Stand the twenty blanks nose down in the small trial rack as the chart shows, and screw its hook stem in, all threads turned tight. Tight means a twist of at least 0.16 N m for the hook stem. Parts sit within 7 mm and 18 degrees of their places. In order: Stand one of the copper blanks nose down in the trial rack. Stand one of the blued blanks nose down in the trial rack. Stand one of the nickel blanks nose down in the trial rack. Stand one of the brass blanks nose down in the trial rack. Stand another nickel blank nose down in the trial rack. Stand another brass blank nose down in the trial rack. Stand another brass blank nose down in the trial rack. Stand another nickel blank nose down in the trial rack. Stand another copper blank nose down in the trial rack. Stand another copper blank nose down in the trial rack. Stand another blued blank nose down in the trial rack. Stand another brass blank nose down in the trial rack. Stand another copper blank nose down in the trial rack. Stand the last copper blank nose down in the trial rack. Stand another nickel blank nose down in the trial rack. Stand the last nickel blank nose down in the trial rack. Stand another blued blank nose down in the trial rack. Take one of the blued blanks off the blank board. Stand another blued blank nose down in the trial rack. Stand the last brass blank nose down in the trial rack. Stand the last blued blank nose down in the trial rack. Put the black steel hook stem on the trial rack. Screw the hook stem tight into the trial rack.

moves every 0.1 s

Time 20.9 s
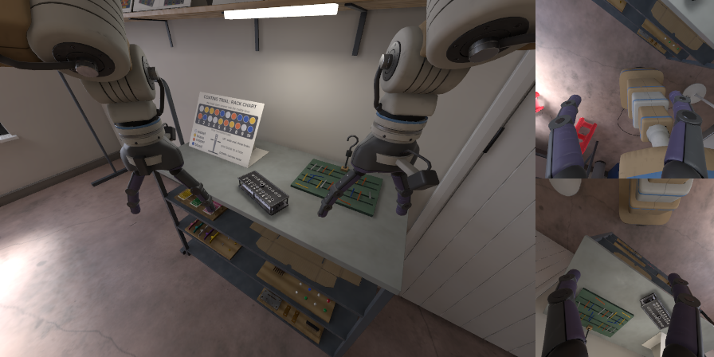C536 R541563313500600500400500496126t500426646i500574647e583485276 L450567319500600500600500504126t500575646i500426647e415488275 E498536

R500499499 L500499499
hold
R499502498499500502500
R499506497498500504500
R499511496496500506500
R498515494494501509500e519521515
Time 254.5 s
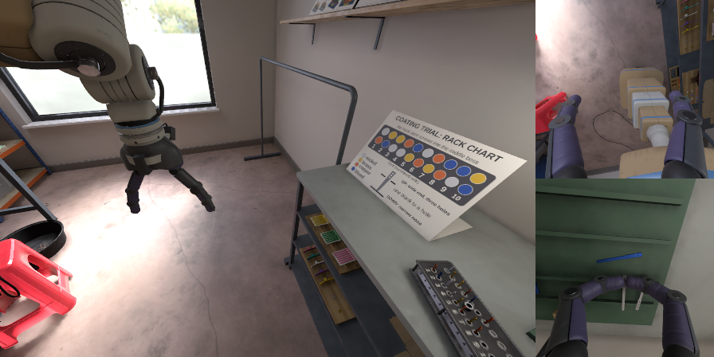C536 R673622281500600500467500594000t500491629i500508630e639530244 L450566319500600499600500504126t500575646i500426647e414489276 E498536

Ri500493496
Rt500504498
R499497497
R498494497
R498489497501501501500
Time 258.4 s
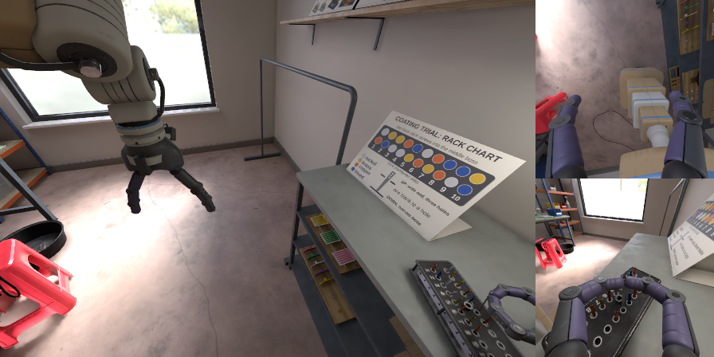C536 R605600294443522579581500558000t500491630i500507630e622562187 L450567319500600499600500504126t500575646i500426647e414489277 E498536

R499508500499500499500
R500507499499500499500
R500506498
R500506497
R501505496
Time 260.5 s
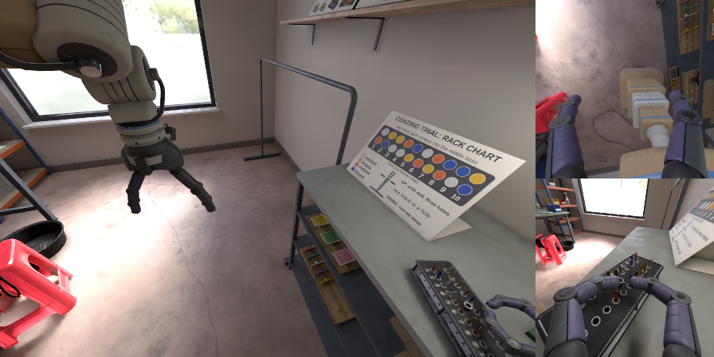C536 R607608292443524579581500558012t500485630i500514631e623563189 L450567319500600499600500504126t500575646i500426647e414489277 E498536

hold
R500496499
R500493498
R500488496502498494500
R501482495505496486500
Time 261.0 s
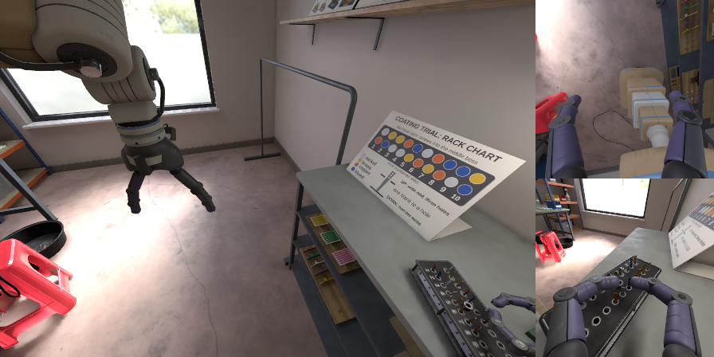C536 R607604291443526578580494560013t500485630i500515631e623561188 L450567319500600499600500504126t500575646i500426647e414489276 E498536

R502477494508492476500e504477495
R503475493511488466500e504471495
R503476493513484460500e506466498
R505479493513481458500e505465501
R508484494513479458500e506466503
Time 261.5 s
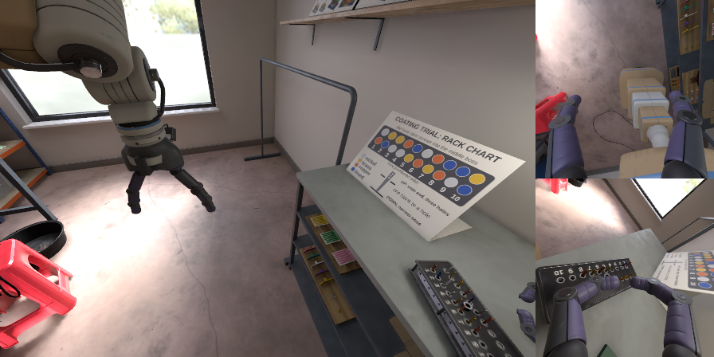C536 R610594287448547571537438569013t500485630i500515631e625545186 L450567319500600499600500504126t500575646i500426647e414489277 E498536

R510487495513476458500e506470507
R513490496512473459500e508472510
R515493496511471460500
R517497497510469462500
R519500498509468463500
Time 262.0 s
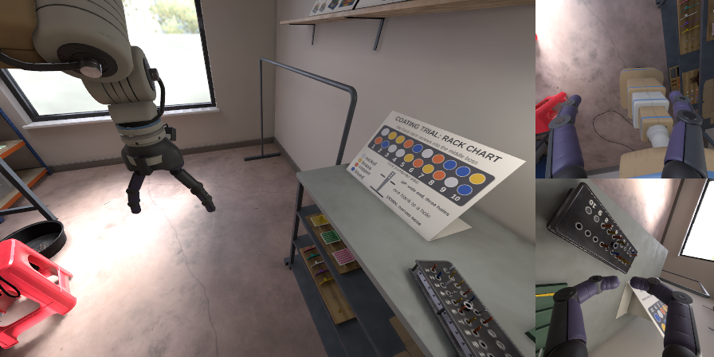C536 R619592285456569558451428549013t500485630i500515631e628529191 L450567319500600500600500504126t500575646i500426647e414489277 E498536

R522502499508466464500
R525504499507464466500
R527507500505462468500
R529509501504461469500
R531510501503460471500
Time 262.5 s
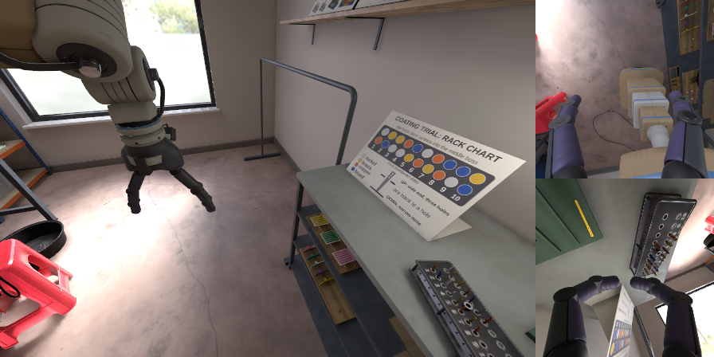C536 R634596285469586540405471488013t500485630i500515631e632518205 L450567319500600500600500504126t500575646i500426647e414489276 E498536

R535512502502458472500
R537514503501457474500
R540515503499456476500
R541515504498457479500
R541515504497458481500
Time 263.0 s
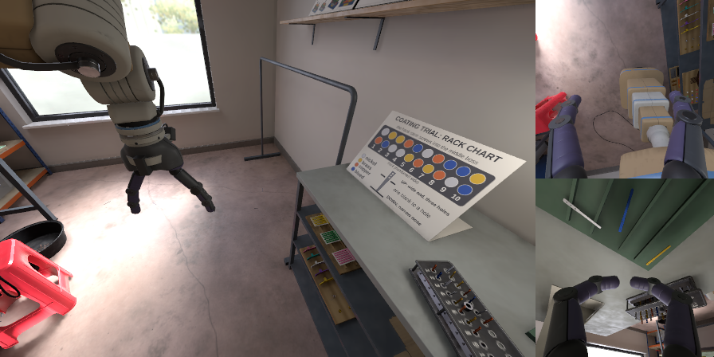C536 R655605287483596520440506420013t500485630i500515631e636515227 L450567319500600500600500504126t500575646i500426647e414489276 E498536

R540514504496461484500
R538512504495465487500
R537511504495467488500
R535510504496469490500
R534511504495470491500
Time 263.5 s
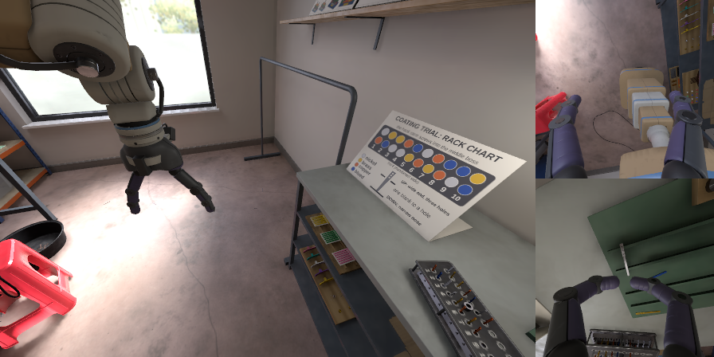C536 R676613289495600504500504400013t500485630i500515631e634519252 L449567319500600500600500504126t500575646i500426647e414489276 E498536

R527510504496476493500
R516508503498485496500
R507503501499492497500
R502500499
R500498499
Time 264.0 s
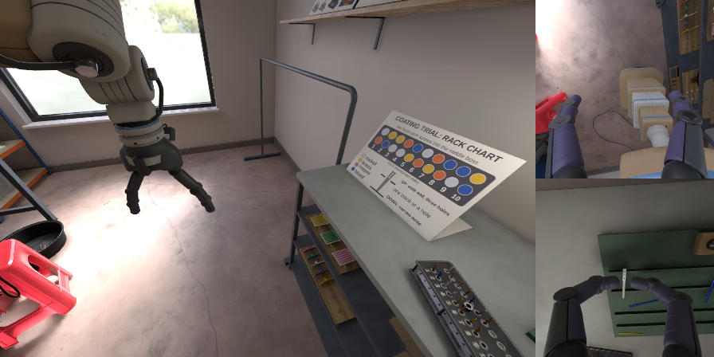C536 R683616290500600499520500402013t500485630i500515631e632525261 L449567319500600500600500504126t500575646i500426647e414489276 E498536

R500498499
hold
hold
hold
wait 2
R497497498
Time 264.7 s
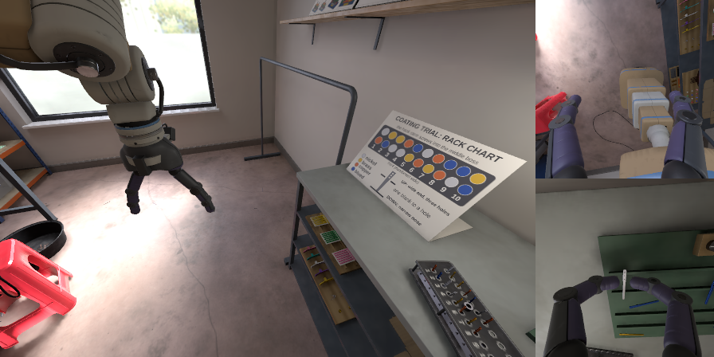C536 R683616290500600500520500402013t500485630i500515631e632525261 L449567319500600499600500504126t500575646i500426647e414489276 E498536

hold
hold
hold
R499502499
R499505498501500500500
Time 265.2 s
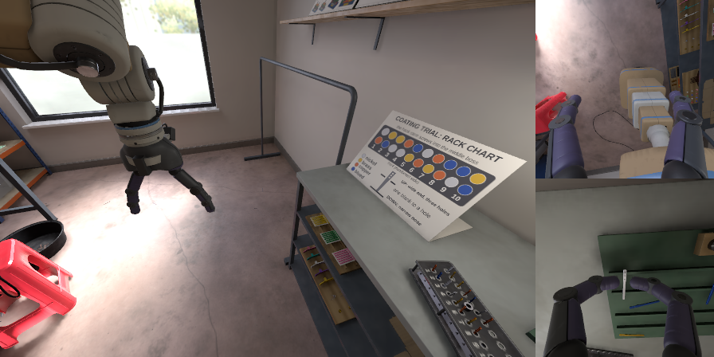C536 R683617290500600500520500402013t500485630i500515631e632525261 L449567319500600499600500504126t500575646i500426647e414489276 E498536

R499509498
R498510499
R498508498
R498505499
hold
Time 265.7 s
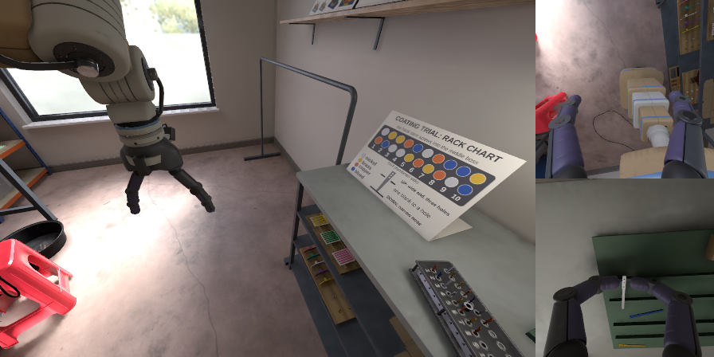C536 R683622290500600500520500402013t500485630i500515630e633529261 L449567319500600500600500504126t500575646i500426647e414489276 E498536

hold
hold
R499499498t500505500i500495500
hold
Rt500505500
Rt500503501i500496501
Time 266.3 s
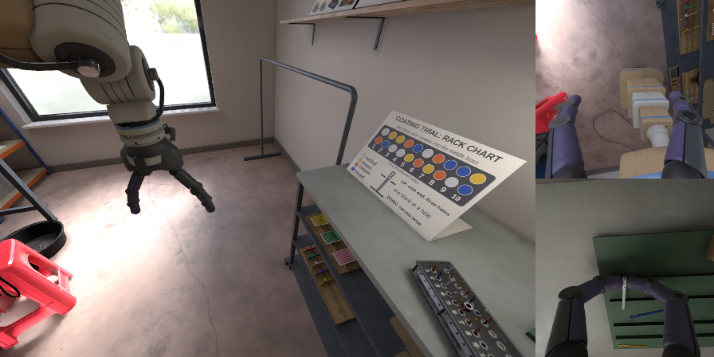C536 R683622290500600500520500402003t500491629i500510630e633529261 L450567319500600499600500504126t500575646i500426647e414489276 E498536

Rt500503501i500496501
Rt500503501i500496501
Rt500499500i500499500
Rt500501498i500496497
Rt500503497i500493496
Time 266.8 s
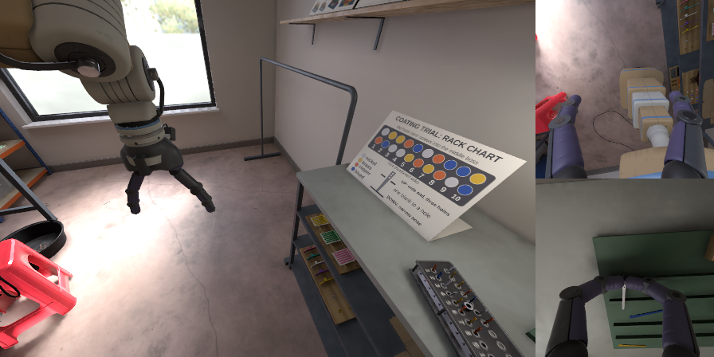C536 R683622290500600500520500402000t500491630i500508630e633529261 L450567319500600499600500504126t500575646i500426647e414489276 E498536

Rt500504497i500493496
hold
R498496498t500505497
R498493498500501500500
R496489498500503501500
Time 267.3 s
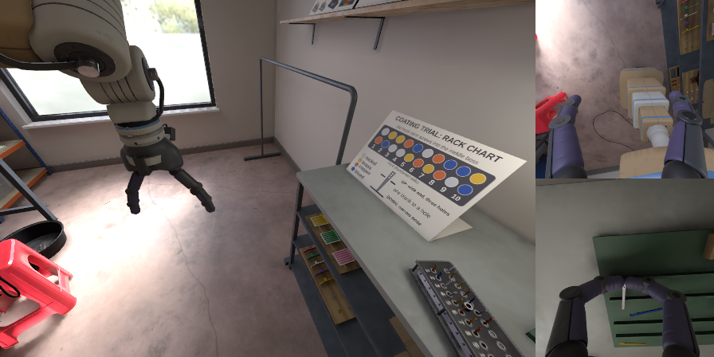C536 R683621290500600500519500402000t500491630i500508630e633528261 L450567319500600499600500504126t500575646i500426647e414489276 E498536

R492486498501506502500
R484484496503516505500
R475484494504527508500
R470487493503532511500
R470489493503532512500e508501473
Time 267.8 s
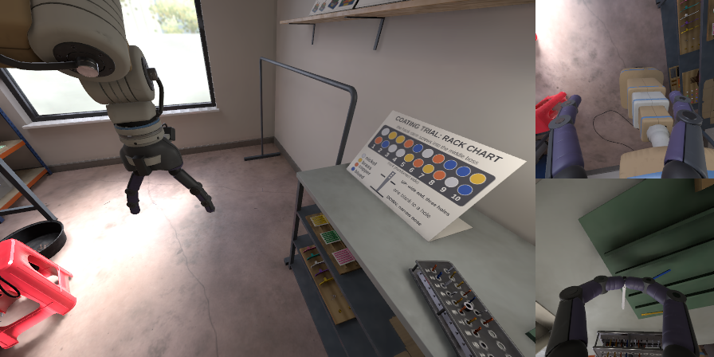C536 R672614289489599508479506402000t500491630i500508630e635522252 L450567319500600499600500504126t500575646i500426647e414489276 E498536

R469490493502533513500e510510468
R468490493501533514500e508509469
R467490493500532515500e504500471
R465490492498534517500e502497469
R462489491497538520500e501500466
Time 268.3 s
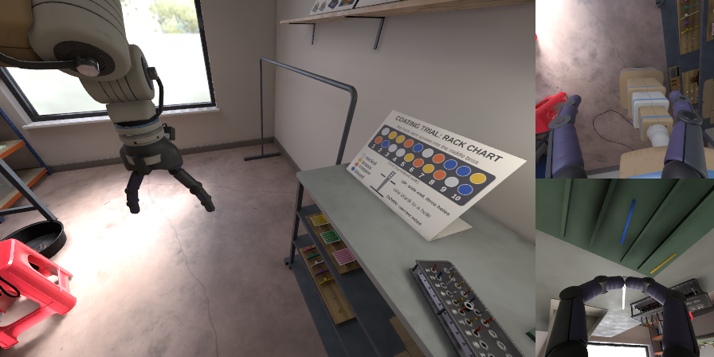C536 R655609287472594522425493434000t500491630i500508630e638523234 L449567319500600499600500504126t500575646i500426647e414489276 E498536

R458488490495541523500
R458488490493541526500
R458488491491541528500
R459489492489539529500
R461489492488537530500
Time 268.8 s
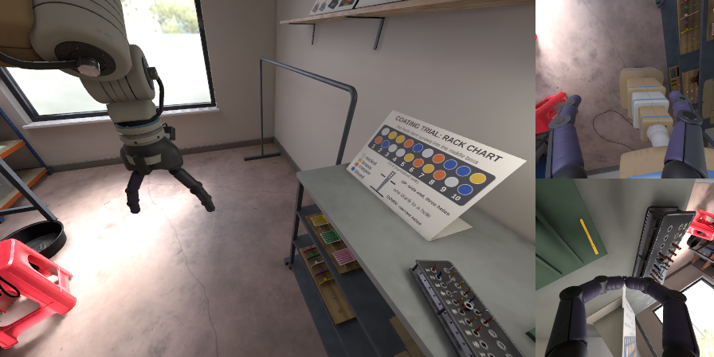C536 R633604283452580537415447505000t500492630i500508630e637525213 L450566319500600499600500504126t500575646i500426647e414489276 E498536

R461489493486537533500
R463489493485534533500
R465489493482533535500
R467490493481531536500
R469491494480528537500
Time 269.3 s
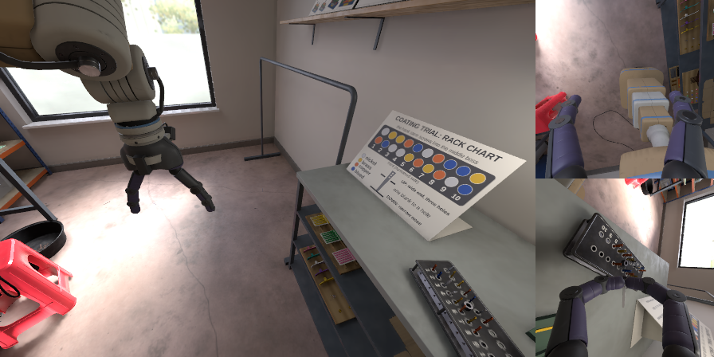C536 R614599280435558550480424562000t500492630i500508630e632535198 L450567319500600499600500504126t500575646i500426647e414489276 E498536

R471492494479526538500
R475493494477523538500e491531484
R477494495476521539500e489533487
R480495496476518539500e490529490
R482497497477515538500
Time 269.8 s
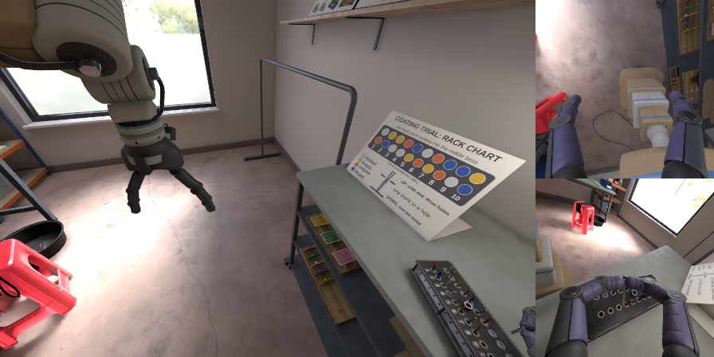C536 R601595278425531558550470581000t500492630i500508630e627550189 L450566319500600499600500504126t500575646i500426647e414489276 E498536

R485501498481511531500
R488504500487507522500
R492505501493503511500
R496504501497501504500t500504498i500492495
R498502500
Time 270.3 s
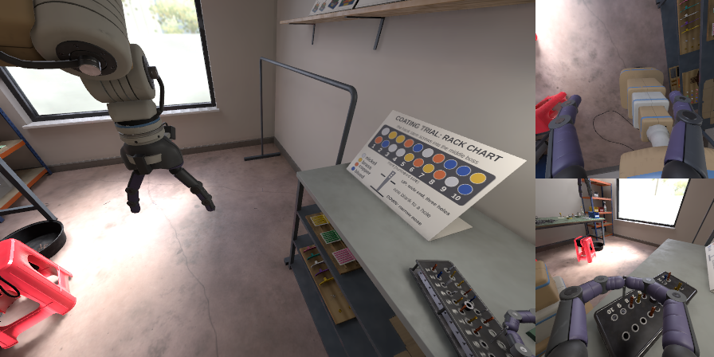C536 R597597279423520560562500579000t500491630i500508630e624559188 L450566319500600499600500504126t500575646i500426647e415489276 E498536

hold
R499499499
hold
hold
Rt500506496i500494498
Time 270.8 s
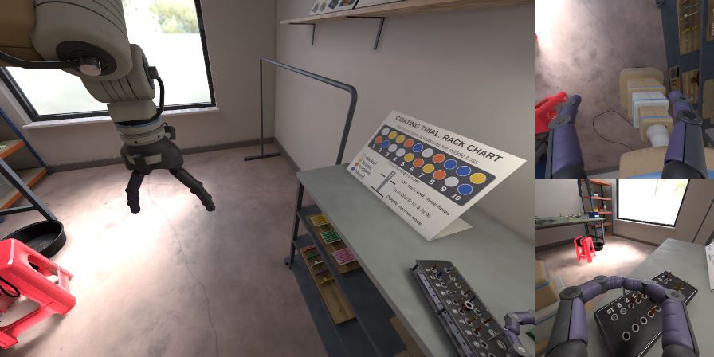C536 R597598279423520560562500579000t500491631i500504627e624559188 L450566319500600499600500504126t500575646i500426647e415489276 E498536

hold
Rt500504497i500499501
R500499499
hold
hold
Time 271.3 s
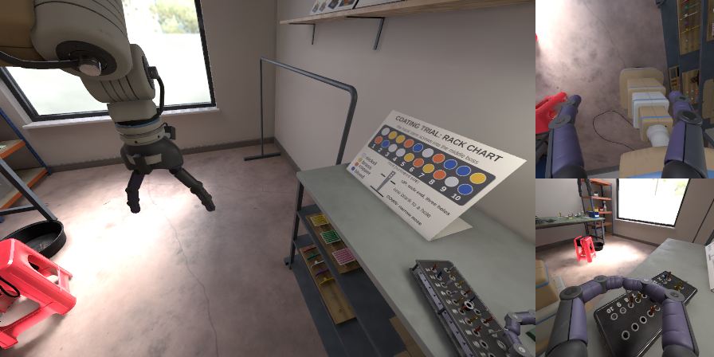C536 R597598279423520560562500579000t500491631i500504627e624559188 L450566319500600499600500504126t500575646i500426647e415489276 E498536

R500499499496503506500t500505496i500497500
R502500498492505513500
R503501497491505515500t500506496i500495499
R502503497493505513500t500504497i500498501
R500503498496503507500
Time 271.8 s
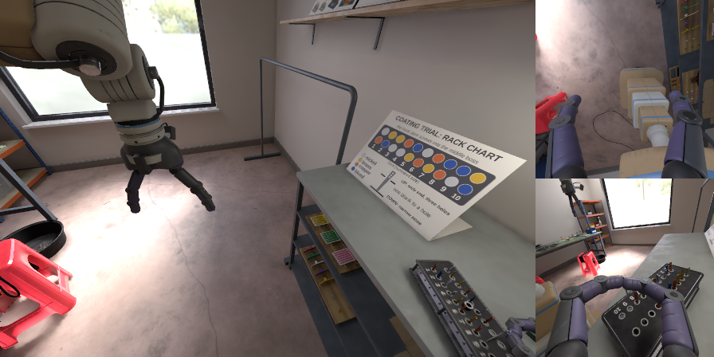C536 R598599279425512564565523572000t500490631i500504628e622563188 L450566319500600499600500504126t500575646i500426647e414489276 E498536

R500502498
R499500499500500500500
Rt500506496i500497499
R499499499500500500500
hold
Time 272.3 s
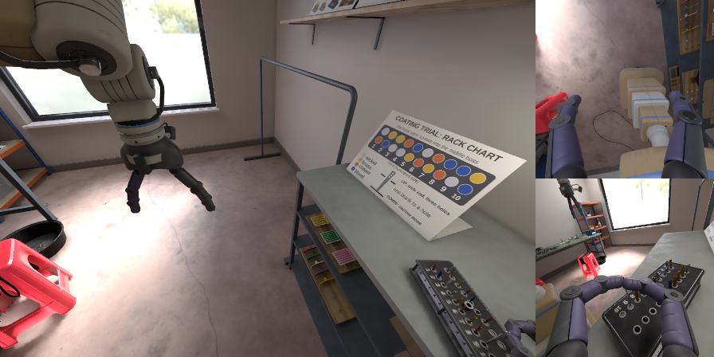C536 R598600278425512564565524572000t500491631i500504628e622563188 L450566319500600499600500504126t500575646i500426647e415489276 E498536

Rt500505496i500498500
R499498499
hold
R499499499
R498500499
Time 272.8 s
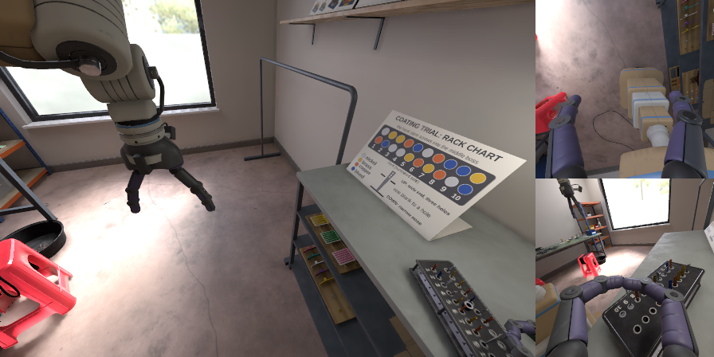C536 R598600278425512564565524572000t500491631i500504628e622563188 L450566319500600499600500504126t500575646i500426647e415489276 E498536

R498502499
R499504499
R500505499
R499506499499500500500
R499508499
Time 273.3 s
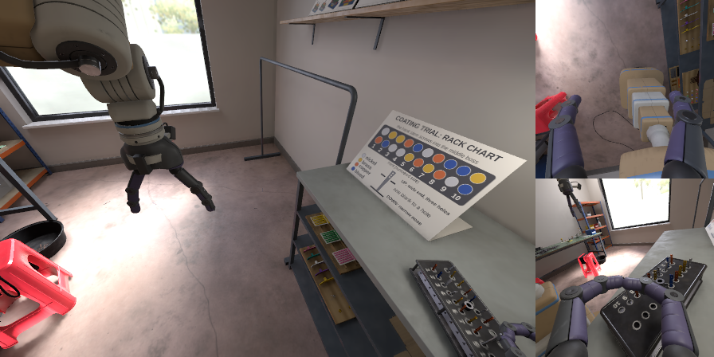C536 R598603278424513564565524572000t500491631i500504628e622564189 L450566319500600499600500504126t500575646i500426647e415489276 E498536

R499509499
R499510499
R499509499
R500507499
R500504499
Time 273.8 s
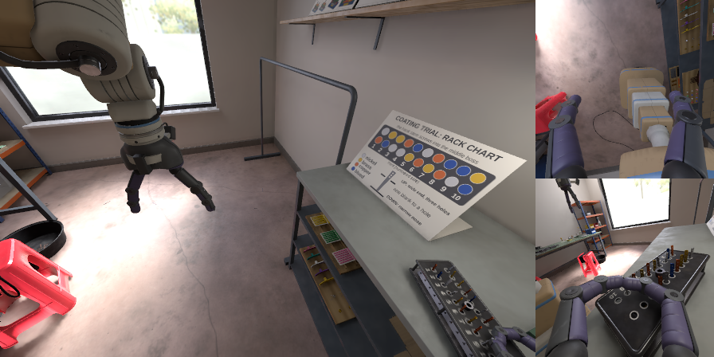C536 R598609278424512564565525572000t500491631i500504628e623565191 L450566319500600499600500504126t500575646i500426647e414489276 E498536

hold
R499500499
hold
hold
hold
Rt500504497i500499501
